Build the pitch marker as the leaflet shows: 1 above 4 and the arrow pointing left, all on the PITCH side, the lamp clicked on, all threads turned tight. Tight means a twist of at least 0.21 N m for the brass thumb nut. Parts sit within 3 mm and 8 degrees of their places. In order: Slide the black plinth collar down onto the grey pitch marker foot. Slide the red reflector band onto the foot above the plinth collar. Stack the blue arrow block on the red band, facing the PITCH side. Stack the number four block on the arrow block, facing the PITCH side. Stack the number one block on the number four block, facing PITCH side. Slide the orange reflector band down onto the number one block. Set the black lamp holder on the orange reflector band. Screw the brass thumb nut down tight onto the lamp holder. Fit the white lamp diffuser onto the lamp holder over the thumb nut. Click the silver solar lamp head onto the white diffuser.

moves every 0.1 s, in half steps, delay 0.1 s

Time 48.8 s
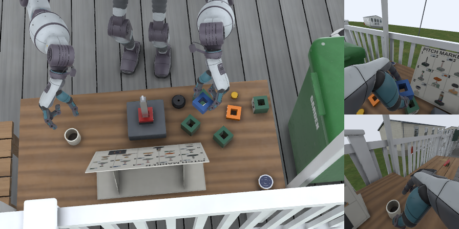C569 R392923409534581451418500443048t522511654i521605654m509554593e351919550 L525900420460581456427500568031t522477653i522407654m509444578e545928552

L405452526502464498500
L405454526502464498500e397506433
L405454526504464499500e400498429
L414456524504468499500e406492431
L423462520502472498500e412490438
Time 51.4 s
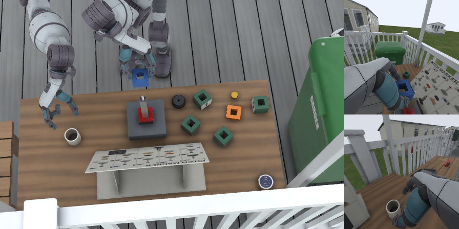C569 R392923409534581451418500443048t522511654i521605654m509554593e351919550 L470870429505581442400500491031t522477653i522407654m509444578e458918525

L506532446e541506469
L503540474e540514496
L501542494e537518511
L500538502e529518516
L500532500e524514513
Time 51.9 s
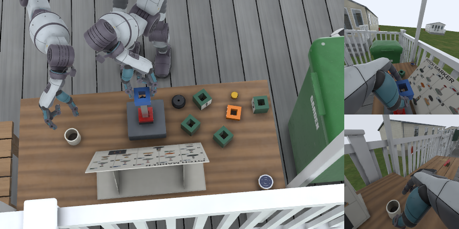C569 R392923409534581451418500443048t522511654i521605654m509554593e351919550 L472879416505581442400500491031t522477653i522407654m509444578e468920519

L500534500e526512513
L500546500e536516515
R500500500 L500568502e553522521
L500588500e571526524
L500598500e581524522
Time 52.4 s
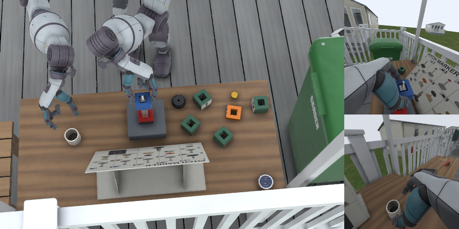C569 R392923409534581451418500443048t522511654i521605654m509554593e351919550 L472891417505581442400500491031t522477653i522407654m509444578e478925523

L500600500e582520516
L500588502e571514510
L502568502e546510513
L502544500e520506514
L500526502e506502511
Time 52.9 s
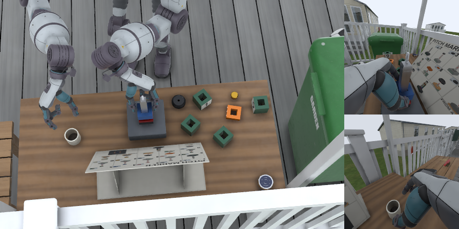C569 R392923409534581451418500443048t522511654i521605654m509554593e351919550 L472915416506581441400501491031t522477653i522407654m509444578e497929528

L500512502
hold
hold
hold
L500504498502500500500t501478496i503522496
Lt500492499i501508499
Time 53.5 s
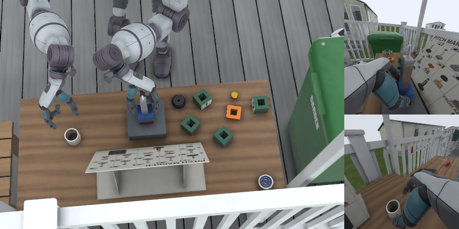C569 R392923409534581451418500443048t522511654i521605654m509554593e351919550 L472918417505581441400500492031t523477653i522407654m509444578e498930529

Lt500501500i500499500
hold
Lt500501500
L500500500498500500500i500499500
L498492510t500502500i500498500
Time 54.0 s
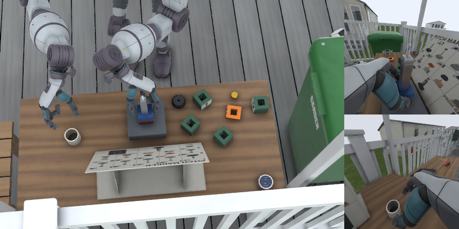C569 R392923409534581451418500443048t522511654i521605654m509554593e351919550 L472919417505581442400500492034t523479653i522405655m509444578e498930529

L498484522500500500500t499507500i500493500m500501504
L496470540t499509500i500491500m500502509e484504521
L498460553500502500500m500502509e472506537
L512460545500512500500m500500508e508508530
L528468526500522500500m500500506e551506518
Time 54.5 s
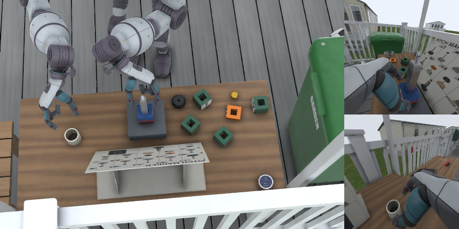C569 R392923409534581451418500443048t522511654i521605654m509554593e351919550 L471913425504581441400499493046t522488653i521396655m509446586e495931535

L544484503502532500500t499500500e575506513
L552492484502536500500e585504513
L551498477500538500500e591502514
L550496475498538500500e593496514
L552496475500538500500e595494515
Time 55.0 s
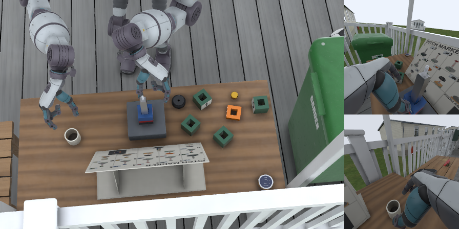C569 R392923409534580451418500443048t522511654i521605654m509554593e351919550 L481908425487581443402500521048t521489653i522395655m509446592e514932538

L554496476500540502500e599488513
L554498476500540502500e601484514
L552496475498538502500e602478512
L552496475498538502500
L552498474500540502500
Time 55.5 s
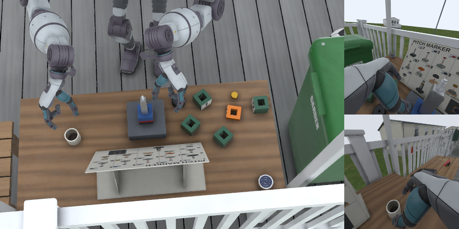C569 R392923409534580451418500443048t522511654i521605654m509554593e351919550 L493907419468581451416500555048t521489653i522395655m509446592e540928541

L554496474500540502500
L554498474500538502500
L552498474500538502500
L552500472500538502500e600442501
L552502472500538502500
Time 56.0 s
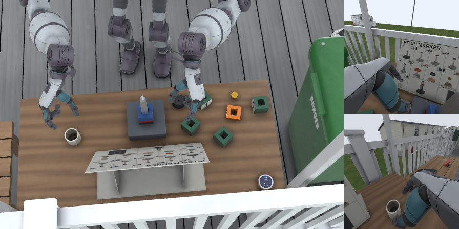C569 R392923409534580451418500443048t522511654i521605654m509554593e351919550 L506906413453582466441500581048t521489653i522395655m509446592e566918542

L554506474500538502500
L552508474500538502500
L552510472500538502500
L550512471500538502500
L552514472500538502500
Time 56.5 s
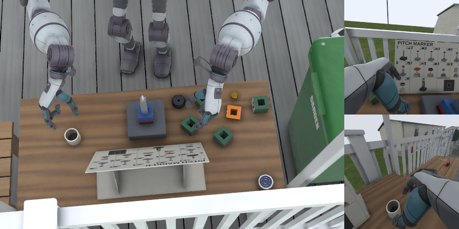C569 R392923409534581451418500443048t522511654i521605654m509554593e351919550 L518908407444582485474500597048t521489653i522395655m509446592e589901540

L552516472499538504500
L550518471500538502500
L549518471500538502500
L549516471500538502500e497486451
L548518473502538502500
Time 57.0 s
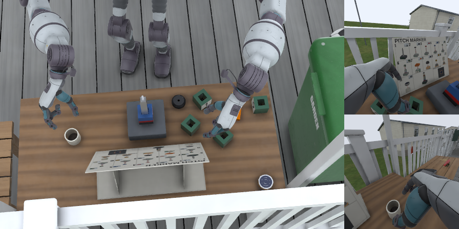C569 R392923409534581451418500443048t522511654i521605654m509554593e351919550 L531912400442581506510500599048t521489653i522395655m509446592e599888531

L546518472502538500500
L546516472500538500500
L544516472500538500500
L544518474500538500500
L544518474500538498500
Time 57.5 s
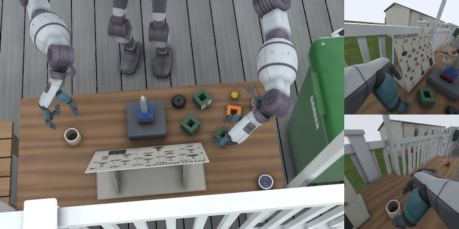C569 R392923409534581451418500443048t522511654i521605654m509554593e351919550 L545918393448581528548500588048t521489653i522395655m509446592e592884509

L541516476500536498500
L537514477500534498500
L528512483500528498500
L519506487500518498500e485470454
L511504494500508498500e498478477
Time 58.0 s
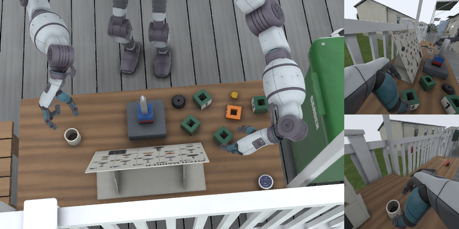C569 R392923409534581451418500443048t522511654i521605654m509554593e351919550 L555921388458581541571501571048t521489653i522395655m509446592e585879492

Le502490492
hold
hold
L493514507500500498500
L485528513
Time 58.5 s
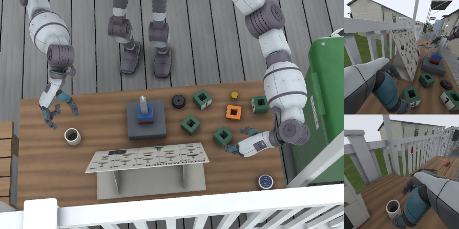C569 R392923409534581451418500443048t522511654i521605654m509554593e351919550 L556922387460581543573500568048t521489653i522395655m509446592e584877490

L480542520500500498500
L477546524
L477548524
L479542522t500499500i500502500
L485530515t500495500i500505500
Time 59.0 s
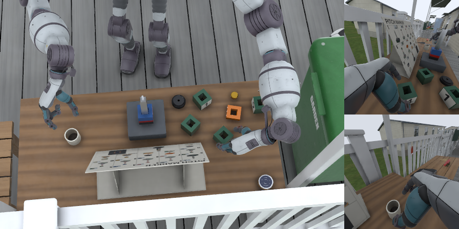C569 R392923409534581451418500443048t522511654i521605654m509554593e351919550 L551932393461581543573499568048t521489653i522395655m509446592e584882495

L490520510t500492500i500509500
L495508503498500500500t500489500i500510500
L498504502t500489500i500511500
Lt500491500i500505500
Lt501497499i501506499
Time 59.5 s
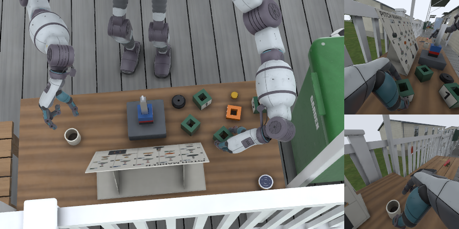C569 R392923409534581451418500443048t522511654i521605654m509554593e351919550 L549937395461582542573500568033t521479654i521406655m509446592e584885498

Lt502484497i503518497m500500497
Lt503472493i505530492m500501496
Lt503468492i505532491m500500496
Lt502466491i505534490m500500496
Li505534491m500500496
